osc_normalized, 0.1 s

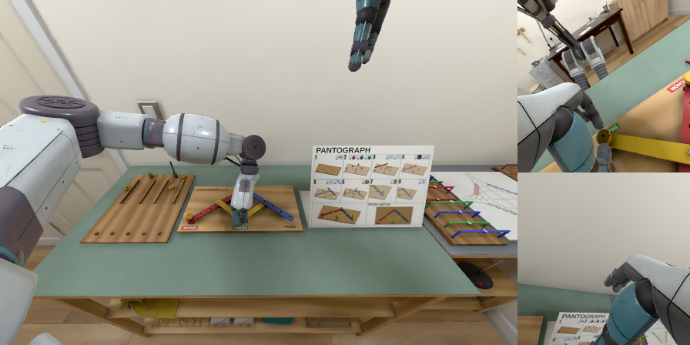R 689 -14 527, 0 0 -100, 99 -11 0, 119, tips 21 -14 152, 30 130 154, 6 130 155. L 550 223 46, 0 3 -100, 96 29 1, 16, tips 24 -33 133, 26 -83 135, 8 -56 85. Base. Camera 211 30 569, 72 27 -63, 35 -94 0

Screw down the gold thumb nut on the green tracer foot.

[0.000, 0.000, 0.000, 0.000, 0.000, 0.000, -1.00, 0.000, 0.000, 0.000, 0.000, 0.000, 0.000, 0.000, 0.000, 0.000, 0.005, 0.003, 0.000, 0.007, 0.006, 0.319, 0.73, -0.001, -0.003, 0.006, 0.000, 0.000, 0.000, 0.000, 0.004, 0.008, 0.000, 0.000, 0.000]
